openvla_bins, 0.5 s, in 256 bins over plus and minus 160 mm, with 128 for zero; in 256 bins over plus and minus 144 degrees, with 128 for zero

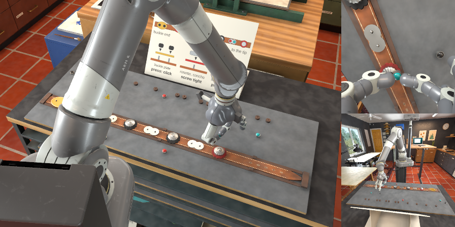R 163 77 1149, 1 68 73, 70 -52 48, 7, tips 0 -18 158, 30 96 176, 0 13 160, -30 95 176. Base. Camera 958, 1 -69 -73

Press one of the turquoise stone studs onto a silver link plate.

91 141 138 128 116 116 0 128 128 128 128 128 128 128 128 128 128 128 128 128 128 128
